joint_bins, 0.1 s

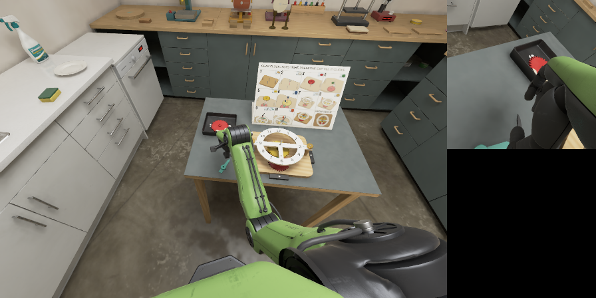R joints 18 -1 102 -83 -2, 566 -143 69, 0 0 -100, 100 4 0, 27, tips 16 18 108, 16 76 109, 6 44 74, -10 40 66. Torso joints 771. Base. Camera 122 -20 669, 59 -17 -79, -27 -96 0

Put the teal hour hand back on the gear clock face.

123 128 131 130 128 66 128 129 128 129 127 128 128 128 128 128 128 128 128 128 128 128
